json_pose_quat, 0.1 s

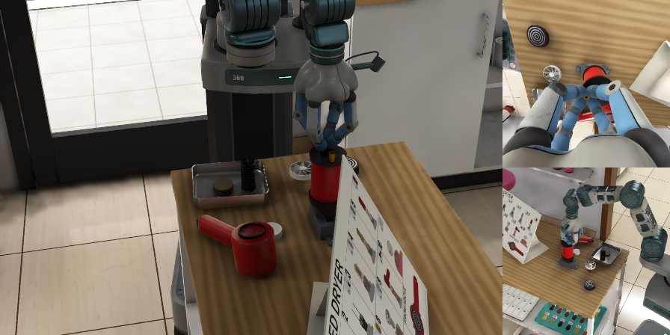R 612 155 181, 0 0 -100, 88 -48 0, 6, tips 0 -12 156, 13 0 156, 0 12 158, -12 0 157. Base. Camera 1844 56 901, -84 -2 -53, -1 100 -3
{"arm": {"position": [0.612, 0.155, 0.181], "rotation": [0.000, -0.859, -0.511, 0.001], "gripper": 0.006, "thumb": [0.000, -0.012, 0.156], "index": [0.013, 0.000, 0.156], "middle": [0.000, 0.012, 0.158], "ring": [-0.012, 0.000, 0.157]}, "base": [0.000, 0.000, 0.000]}

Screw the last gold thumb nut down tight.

{"arm": {"position": [0.612, 0.156, 0.182], "rotation": [0.000, -0.959, -0.284, 0.001], "gripper": 0.000, "thumb": [0.000, 0.006, 0.145], "index": [-0.014, 0.000, 0.138], "middle": [0.000, -0.017, 0.137], "ring": [0.016, 0.000, 0.138]}}
